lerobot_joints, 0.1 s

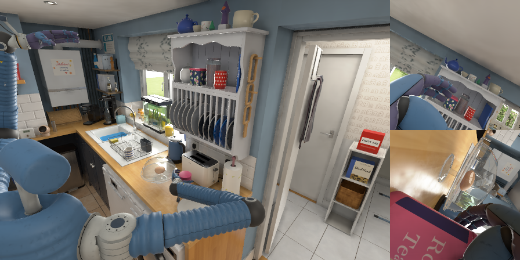R joints 87 75 -106 127 -9 -51 22, 710 -431 122, 77 -56 -31, 60 80 5, 114, tips 15 -23 140, 23 106 142, 6 106 142, -11 107 137. L joints 110 31 -26 96 -89 67 -87, 457 78 993, -14 -98 -11, -94 17 -31, 116, tips 15 27 139, 23 -111 142, 6 -111 142, -11 -111 137. Torso joints 424. Camera -446 -518 935, 93 2 -36, 3 -100 2
{"right_j1.pos": 87.5, "right_j2.pos": 74.8, "right_j3.pos": -106.1, "right_j4.pos": 127.2, "right_j5.pos": -8.7, "right_j6.pos": -50.7, "right_j7.pos": 22.1, "right_grip.pos": 98, "right_thumb_x.pos": 15.4, "right_thumb_y.pos": -23.0, "right_thumb_z.pos": 140.1, "right_index_x.pos": 23.1, "right_index_y.pos": 105.7, "right_index_z.pos": 142.3, "right_middle_x.pos": 6.0, "right_middle_y.pos": 106.3, "right_middle_z.pos": 142.1, "right_ring_x.pos": -10.6, "right_ring_y.pos": 106.5, "right_ring_z.pos": 137.4, "left_j1.pos": 109.5, "left_j2.pos": 31.0, "left_j3.pos": -25.6, "left_j4.pos": 95.6, "left_j5.pos": -88.6, "left_j6.pos": 66.9, "left_j7.pos": -87.4, "left_grip.pos": 100, "left_thumb_x.pos": 15.1, "left_thumb_y.pos": 26.8, "left_thumb_z.pos": 138.8, "left_index_x.pos": 23.1, "left_index_y.pos": -110.9, "left_index_z.pos": 142.2, "left_middle_x.pos": 6.0, "left_middle_y.pos": -110.8, "left_middle_z.pos": 142.1, "left_ring_x.pos": -10.6, "left_ring_y.pos": -111.5, "left_ring_z.pos": 137.5, "t1.pos": 423.7}

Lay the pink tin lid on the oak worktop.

{"right_j1.pos": 88.2, "right_j2.pos": 74.2, "right_j3.pos": -105.4, "right_j4.pos": 127.4, "right_j5.pos": -3.5, "right_j6.pos": -53.2, "right_j7.pos": 22.8, "right_grip.pos": 99, "right_thumb_x.pos": 15.3, "right_thumb_y.pos": -23.1, "right_thumb_z.pos": 140.0, "right_index_x.pos": 22.7, "right_index_y.pos": 106.0, "right_index_z.pos": 142.5, "right_middle_x.pos": 6.0, "right_middle_y.pos": 106.5, "right_middle_z.pos": 142.1, "right_ring_x.pos": -10.5, "right_ring_y.pos": 106.7, "right_ring_z.pos": 137.4, "left_j1.pos": 109.5, "left_j2.pos": 31.0, "left_j3.pos": -25.5, "left_j4.pos": 95.6, "left_j5.pos": -88.6, "left_j6.pos": 66.9, "left_j7.pos": -87.4, "left_grip.pos": 100, "left_thumb_x.pos": 15.1, "left_thumb_y.pos": 26.8, "left_thumb_z.pos": 138.8, "left_index_x.pos": 23.1, "left_index_y.pos": -110.9, "left_index_z.pos": 142.2, "left_middle_x.pos": 6.0, "left_middle_y.pos": -110.8, "left_middle_z.pos": 142.1, "left_ring_x.pos": -10.6, "left_ring_y.pos": -111.5, "left_ring_z.pos": 137.5, "t1.pos": 423.8}
